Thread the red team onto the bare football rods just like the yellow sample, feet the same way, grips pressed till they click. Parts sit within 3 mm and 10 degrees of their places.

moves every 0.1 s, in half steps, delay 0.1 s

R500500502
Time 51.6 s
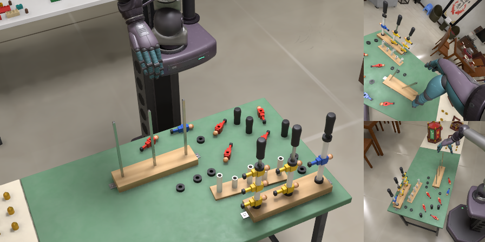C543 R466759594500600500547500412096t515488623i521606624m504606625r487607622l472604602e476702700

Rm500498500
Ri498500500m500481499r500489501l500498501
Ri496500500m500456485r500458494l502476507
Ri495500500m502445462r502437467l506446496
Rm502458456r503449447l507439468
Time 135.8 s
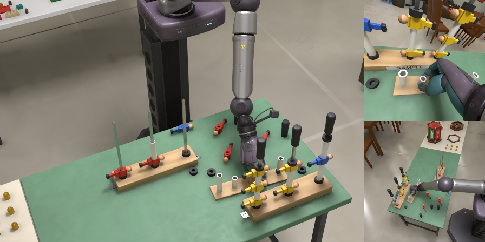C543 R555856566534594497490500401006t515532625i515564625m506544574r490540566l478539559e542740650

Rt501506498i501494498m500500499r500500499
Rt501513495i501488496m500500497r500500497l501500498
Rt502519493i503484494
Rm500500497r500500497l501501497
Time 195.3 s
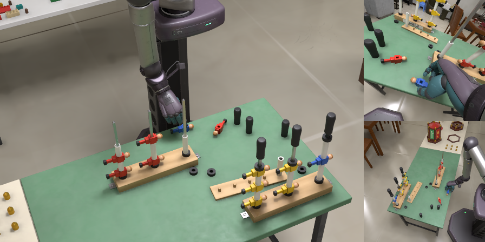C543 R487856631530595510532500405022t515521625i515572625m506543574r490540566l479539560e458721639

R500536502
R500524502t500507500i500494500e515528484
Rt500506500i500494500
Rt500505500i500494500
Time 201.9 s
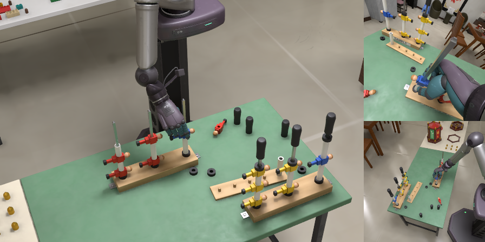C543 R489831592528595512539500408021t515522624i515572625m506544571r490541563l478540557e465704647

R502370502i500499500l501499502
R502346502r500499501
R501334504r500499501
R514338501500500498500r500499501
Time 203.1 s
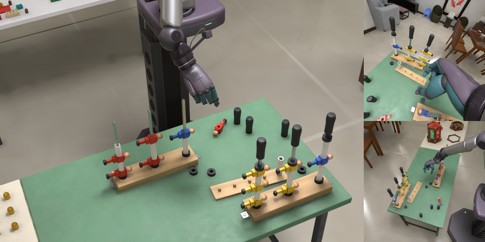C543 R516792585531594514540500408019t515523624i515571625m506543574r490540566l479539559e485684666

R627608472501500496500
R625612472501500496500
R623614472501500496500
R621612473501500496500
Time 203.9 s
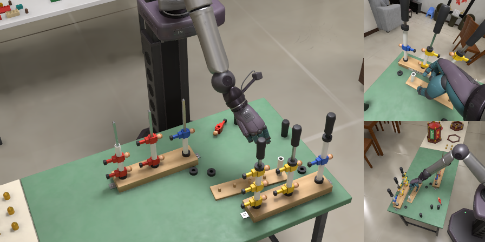C543 R556826576535592516541501409019t515523624i515571625m506543574r490540566l479539559e498711641

R553550487498500498500e535560478
R532532494
R515516497
hold
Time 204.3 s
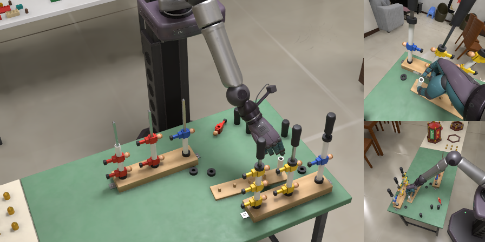C543 R567836573535592516541500409019t515523624i515571625m506543574r490540566l479539559e504722636

hold
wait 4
R496498501
hold
hold
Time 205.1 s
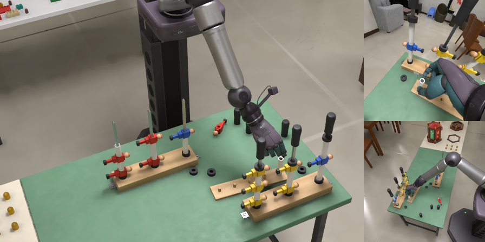C543 R568837573536592516541500409019t515523624i515571625m506543574r490540566l479539559e504723636

R501502494
R504508489
R506518487
R504530489
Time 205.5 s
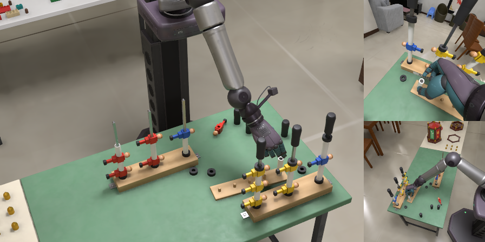C543 R568838572536592516541500409019t515523624i515571625m506543574r490540566l479539559e505724636

R501544494
R499552496
R498560500
R498560500t500504500i500495500
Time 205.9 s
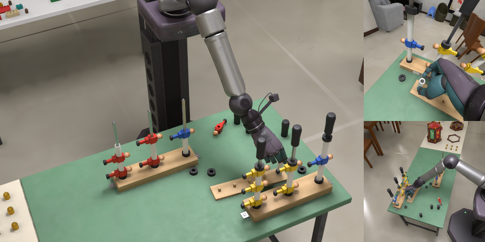C543 R569844570536592516541500409019t515523624i515571625m506543574r490540566l479539559e506730634

R500546502
R498530502t500504500i500495500
Rt500504500i500495500
Rt500504500i500495500
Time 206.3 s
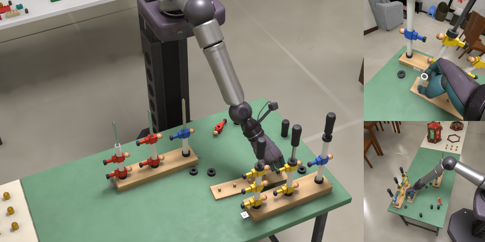C543 R569852570536592516541500409013t515526624i515567626m507543574r490540566l479539559e504737631

Rt500504500i500494500
Rt500504500i501494500
Rt500504500i500498500
Rt500503499i501495498
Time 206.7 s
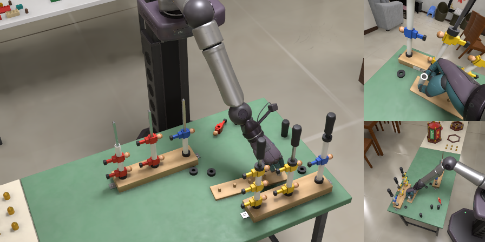C543 R568853570536592516541500409007t515530624i515561626m507543574r490540566l479539559e503738631

Rt501510497i502489496m500500498r500501498l500500498
Rt501515495i503483494m500500497r500500497
Rt501517494m500500497l501500497
Ri502483494m500500497r500500497
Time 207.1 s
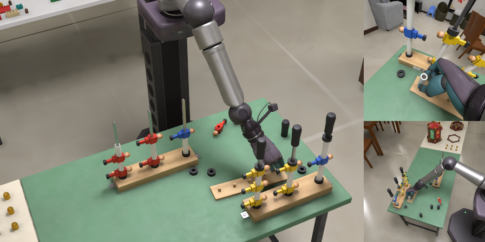C543 R569853570536592516541500409005t515531624i516560625m507543572r490541564l479539558e503738631

R498488502m500500497r500500497l501501497
R498466502t502516495m500500497r500500497
R491438504500504500500m500500497r500500497l500500498
R478410510500508500500m500500497r500500497l500500498e493418525
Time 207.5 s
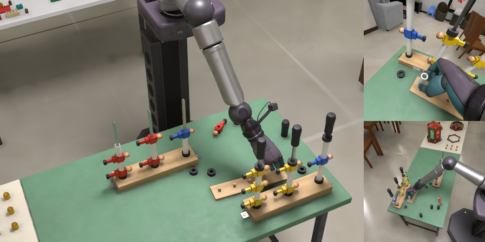C543 R568851570536592516541500409005t515532624i516559625m507544569r490540561l479540555e503736631

R454394516500516500500e462400528
R430390526500522500500m500500497r500501498l500501498e456386539
R409390532500530500500e475376559
R395388540502534500500e500368579
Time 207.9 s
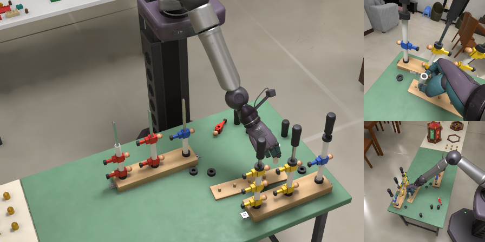C543 R563836571537592513534499406005t515532624i516559625m507544566r491540558l479540553e499722635

R387382542500538500500m500501498r499501499l500501499e501368594
R382376544500540500500e488374601
R378374543500542500500
R379374541502542500500r500502499
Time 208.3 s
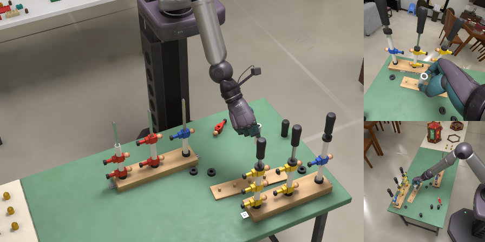C543 R546817577539592505515499401005t515532624i516559625m507545563r490542557l478541551e499700649

R379374541502542500500
R376376543502542500500
R374380544500544500500
R367392547500546500500
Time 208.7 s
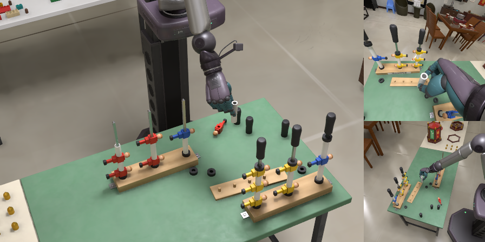C543 R527797582539592496491500400006t515532624i516559625m507545563r490543556l478541551e489684667

R361408550500548500500
R355432551500550500500
R357454549502550500500
R372474544502546500500e511480571
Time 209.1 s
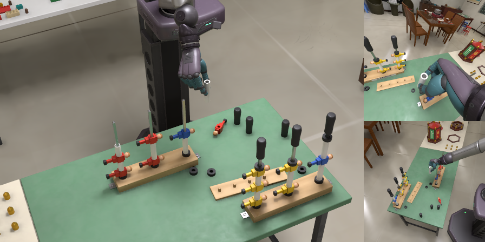C543 R505781589537592486465500406006t515532624i516559625m507545563r490543556l478541551e478675686

R394486538500538500500e517486550
R422494528500528500500e519492532
R446498519500518500500e511496518
R470500511e506498509
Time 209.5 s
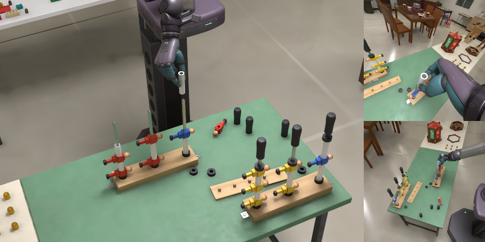C543 R486778595533592478445500416006t515532624i516559625m507545563r490543556l478541551e479672696

R485500505e502500502
R495500503500502502500
hold
hold
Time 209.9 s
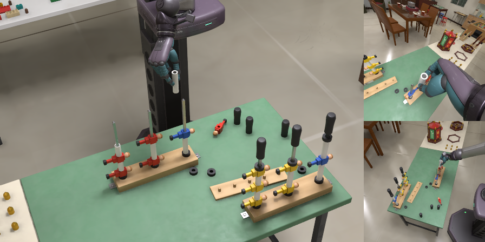C543 R482778597532592477442500419006t515532624i516559625m507545563r490543556l478541551e480672697

hold
R498498502
hold
hold
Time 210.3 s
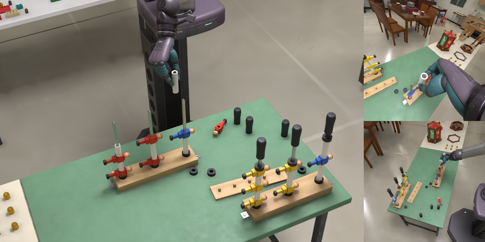C543 R482778597531592477441500419006t515532624i516559625m507545563r490543556l478541551e481672697

R502500498
R514502490
R528504483
R532504479
R530506481
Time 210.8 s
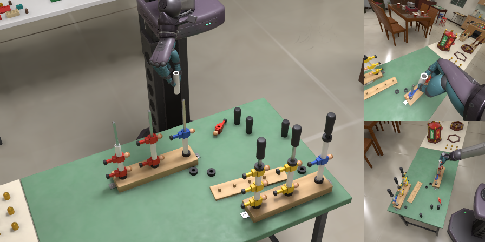C543 R484778595531592477441500419006t515532624i516559625m507545563r490543556l478541551e482672696

R519510487
R509516496
R502518498
R500520500e513504482
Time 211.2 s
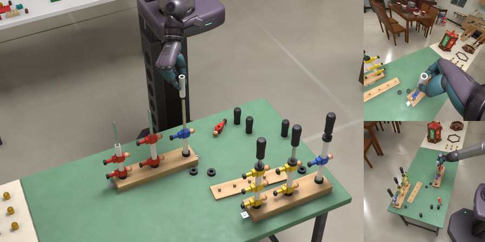C543 R488780593531592477441500419006t515532624i516559625m507545563r490543556l478541551e484673692

R498522502
R498526502
R497532504
R499538504
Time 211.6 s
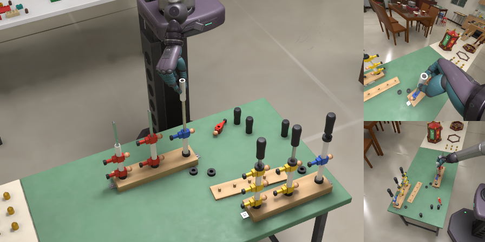C543 R488784592531592477441500419006t515532624i516559625m507545563r490543556l478541551e487674689

R497542504
R498554502
R498582500
R500608500
